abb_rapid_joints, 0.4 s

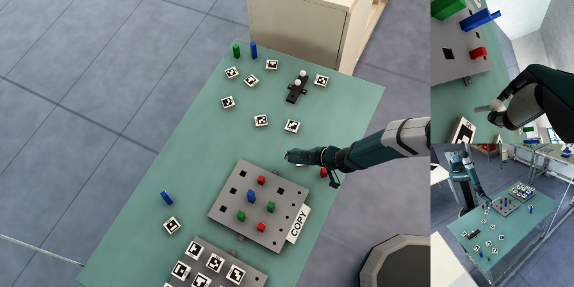R joints -34 54 102 -33 -31, 596 361 83, 49 -5 -87, 49 84 23, 12, tips 15 27 124, 15 62 126, 7 45 62. Torso joints 755. Base. Camera 120 678 1322, 47 -7 -88, -40 -90 -15
MoveAbsJ [-34.3,54.4,102.3,-32.9,-31.3], vmax, fine, tool0;
g_MoveTo 11.8;
Set_thumb [15.1,26.8,124.4];
Set_index [15.3,61.9,125.6];
Set_middle [6.8,45.3,62.4];
Set_torso [754.8];
Set_base [0.0,0.0,0.0];

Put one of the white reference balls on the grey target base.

MoveAbsJ [-44.9,50.9,111.7,-38.3,-31.0], vmax, fine, tool0;
g_MoveTo 0.0;
Set_thumb [15.3,36.2,122.4];
Set_index [16.5,53.1,122.8];
Set_middle [6.8,45.3,62.3];
